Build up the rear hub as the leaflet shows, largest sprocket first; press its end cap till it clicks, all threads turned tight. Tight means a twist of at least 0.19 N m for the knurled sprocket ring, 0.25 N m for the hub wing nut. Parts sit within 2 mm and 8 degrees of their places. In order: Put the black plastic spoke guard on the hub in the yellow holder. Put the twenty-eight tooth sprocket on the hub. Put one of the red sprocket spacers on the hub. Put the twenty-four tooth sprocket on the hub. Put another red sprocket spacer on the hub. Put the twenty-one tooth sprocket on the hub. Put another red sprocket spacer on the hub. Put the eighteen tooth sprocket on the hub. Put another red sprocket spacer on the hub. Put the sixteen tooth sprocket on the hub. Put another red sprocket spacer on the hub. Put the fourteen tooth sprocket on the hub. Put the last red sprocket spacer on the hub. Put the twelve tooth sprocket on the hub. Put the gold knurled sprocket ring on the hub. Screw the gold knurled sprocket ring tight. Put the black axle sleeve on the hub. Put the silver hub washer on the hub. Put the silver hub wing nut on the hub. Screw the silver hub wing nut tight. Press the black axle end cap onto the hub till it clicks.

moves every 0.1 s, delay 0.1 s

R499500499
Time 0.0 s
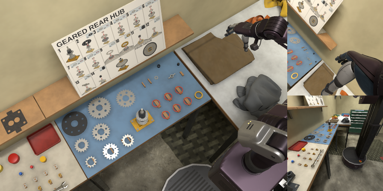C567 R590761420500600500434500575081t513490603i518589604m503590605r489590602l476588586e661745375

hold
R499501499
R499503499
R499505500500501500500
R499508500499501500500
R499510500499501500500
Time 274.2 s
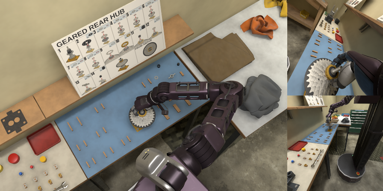C567 R496833373499600499401499489033t503517603i523561605m506563605r492534550l483533546e581771366

hold
Rt520532488i495482495
Rt514525493i496486496m499486495
Rt506509499i499495499m500495499
Rt500499500i500501500m500501500
Rt500497500i500503500m500503500
Rt501495500i500505500m500505500
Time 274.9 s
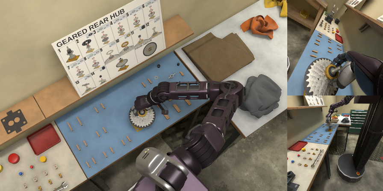C567 R496833373500600500401499489035t504516603i523563605m505564606r492535548l482534544e581771366

Rt505491501i499508500m500508500r500499504l500499503
Rt507494501i498506500r500499503
Rt506498501i498502500m500501500
Rt504501500i498499500r500500502l500500503
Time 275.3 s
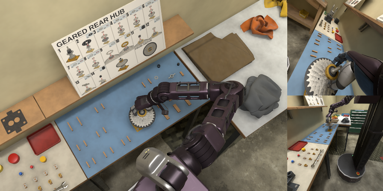C567 R496833373500600500401500490050t508508604i522571605m505571606r492534551l482533546e581770366

Rl500500503
hold
Rt501500500r500500502
Rl500500501
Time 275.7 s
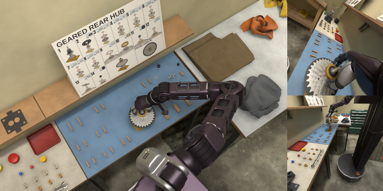C567 R496833373500600500401500490048t512509604i520570605m505570606r492534553l482533549e581770366

R499500499500498500500t501501500m500499500r499500502
R499500499500484499500t501506500i500497500m500497499
R499500499501469499500t500501500i500499500m500499500
R499500500500461500500t500507500i500496500m500496500l501500499
R499499499500463501500t500504500i500495500m500495500l501500500
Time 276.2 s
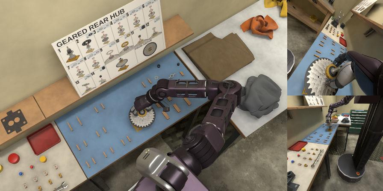C567 R496833373501600500405501468043t513512604i520568605m505568605r491533555l482533550e578771367

R499499499500476501500t500504500i500495500m500495500
Rt500499500i500498500m500499500
R500500499500500499500t500512498i499495499m500495499r500500499l500500499
R500499499500504499500t501524494i499489498m500490497r500500498l500500498
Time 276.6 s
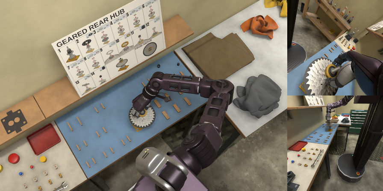C567 R496833373499600500422499438039t513514605i520565606m505564605r491533555l482533550e573774369

R500499499500517500500t502533489i499484496m500485495r500500497
R500500499501530500500l501500498
R500500499501537500500t504532489i498483496m499484495r500500498l501501498
R499499499500536500500t509532489m499483494r500500498
